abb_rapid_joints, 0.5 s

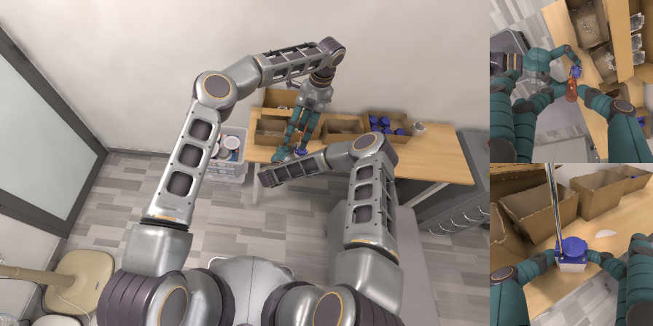R joints 20 90 23 96 26 -87 51, 804 -197 35, 72 -48 -50, -54 -84 3, 56, tips 0 -45 223, 37 138 227, 0 40 224, -37 125 232. L joints -5 81 52 55 -72 84 -147, 801 -171 295, -2 3 -100, 94 -34 -3, 19, tips 0 26 231, 37 -124 233, 0 -21 233, -37 -124 232. Torso joints 230. Camera 47 6 1167, 50 6 -86, 12 -99 0
T_ROB_R: MoveAbsJ [19.8,89.6,23.0,95.5,25.6,-86.6,51.3], vmax, fine, tool0;
T_ROB_R: g_MoveTo 56.4;
T_ROB_R: Set_thumb [0.0,-44.8,223.0];
T_ROB_R: Set_index [36.8,137.8,227.0];
T_ROB_R: Set_middle [0.0,39.8,224.3];
T_ROB_R: Set_ring [-36.8,124.7,231.5];
T_ROB_L: MoveAbsJ [-4.6,80.7,52.2,54.8,-71.8,83.7,-146.8], vmax, fine, tool0;
T_ROB_L: g_MoveTo 18.7;
T_ROB_L: Set_thumb [0.0,25.8,230.9];
T_ROB_L: Set_index [36.8,-124.5,232.6];
T_ROB_L: Set_middle [0.0,-21.2,233.1];
T_ROB_L: Set_ring [-36.8,-124.0,232.1];
Set_torso [230.5];

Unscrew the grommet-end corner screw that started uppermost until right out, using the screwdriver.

T_ROB_R: MoveAbsJ [19.8,89.5,23.0,95.6,25.5,-86.5,51.4], vmax, fine, tool0;
T_ROB_R: g_MoveTo 41.5;
T_ROB_R: Set_thumb [0.0,-29.7,218.4];
T_ROB_R: Set_index [36.9,141.8,223.7];
T_ROB_R: Set_middle [0.0,18.3,217.2];
T_ROB_R: Set_ring [-36.9,124.4,231.7];
T_ROB_L: MoveAbsJ [-4.8,80.8,50.9,54.6,-70.7,82.8,-136.7], vmax, fine, tool0;
T_ROB_L: g_MoveTo 4.0;
T_ROB_L: Set_thumb [0.0,9.0,224.6];
T_ROB_L: Set_middle [0.0,5.5,222.1];
T_ROB_L: Set_ring [-36.9,-124.0,232.1];
